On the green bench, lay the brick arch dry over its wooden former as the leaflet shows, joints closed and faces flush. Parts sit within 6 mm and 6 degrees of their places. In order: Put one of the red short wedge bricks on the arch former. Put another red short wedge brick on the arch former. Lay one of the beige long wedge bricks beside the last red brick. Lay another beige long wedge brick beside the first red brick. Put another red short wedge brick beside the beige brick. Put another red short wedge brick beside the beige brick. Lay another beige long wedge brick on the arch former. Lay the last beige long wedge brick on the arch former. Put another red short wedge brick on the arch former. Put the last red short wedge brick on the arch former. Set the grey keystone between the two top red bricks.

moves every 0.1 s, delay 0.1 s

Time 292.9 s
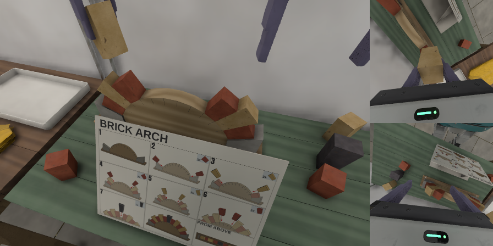C549 R542534316500600500400500503128e597479266 L443547366500600500435500424057e422504298 E502549

hold
hold
hold
hold
R513504506501503500460 L502485499500496500500
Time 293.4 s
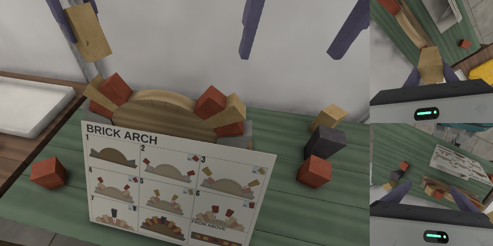C549 R540534317500600500400500500128e597479269 L439547365500600500437500422057e420504296 E500549

R527510513502507500460 L505475498500491499500
R538516518503510500460 L509479499500486499500
R543519521504511500500e522513493 L511494500500483499500
R544521523504512500462e521513492 L512514503500483498500
